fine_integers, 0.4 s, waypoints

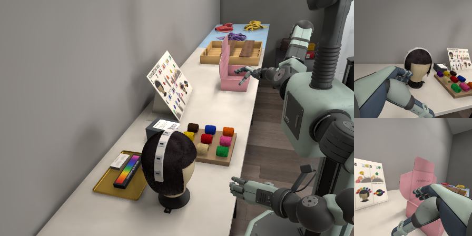R 186 -632 141, 78 -20 -59, 7 -91 40, 81, tips 13 -10 103, 18 89 104, 3 90 105, -11 90 102. L 338 287 228, -8 -83 -55, -98 17 -10, 81, tips 13 10 103, 18 -89 104, 3 -90 105, -11 -90 102. Base. Camera 504 819 769, 3 -86 -51, -100 1 -8
18650,-63233,14128,25060,3426,11922,8060,1252,-1033,10330,1775,8898,10427,330,8962,10528,-1055,8990,10218,33820,28682,22805,14369,-18025,8859,8060,1262,1032,10331,1775,-8902,10426,332,-8952,10525,-1056,-9012,10209,0,0,0

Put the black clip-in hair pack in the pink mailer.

18597,-63351,14049,25071,3405,11960,8060,1251,-1032,10330,1776,8897,10428,329,8961,10529,-1056,8988,10219,33761,28539,22875,14224,-18186,8827,8060,1261,1026,10333,1776,-8897,10428,332,-8946,10526,-1057,-9014,10208,1638,2796,218
